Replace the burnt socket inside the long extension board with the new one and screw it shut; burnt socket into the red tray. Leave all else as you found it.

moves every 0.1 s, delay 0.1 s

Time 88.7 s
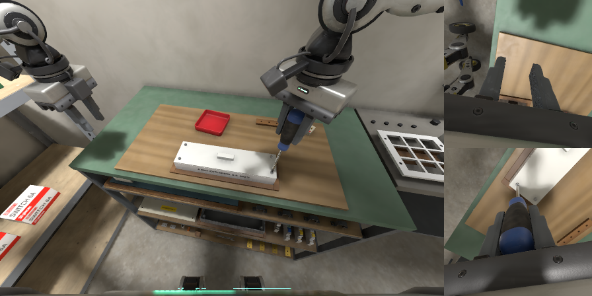C551 R536562310500600500451500587029e596484278 L416573333500600500519500598033e382509270 E500550

R500506500500522500500
R500505500500490500500
R500504500500461500500
R500503501500446500500
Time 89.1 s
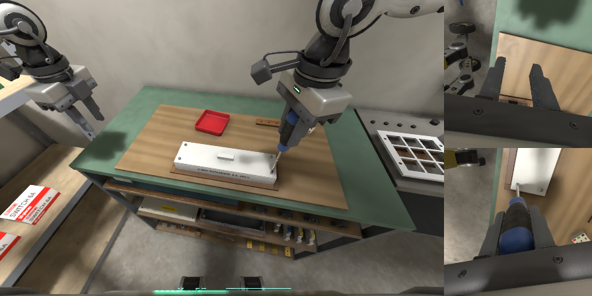C551 R536564310500600500461500592029e596485279 L416573333500600500519500598033e382509270 E500550

R500502501500443500500
R499503500500443500500e506512506
R499503500500443500500
R500503499500443500500
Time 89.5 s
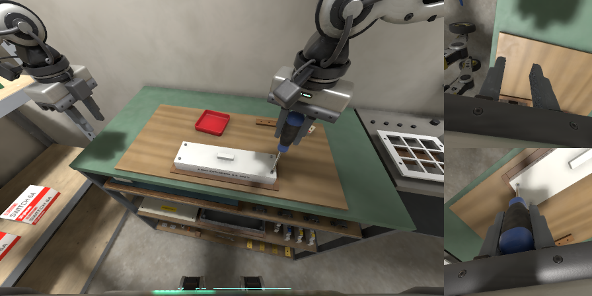C551 R535564310501600500406500534029e599491282 L416574333500600500519500598033e382509270 E500550

R500503499500443501500
R501503499499443501500e505512503
R500503499499443500500
R500503499499443500500
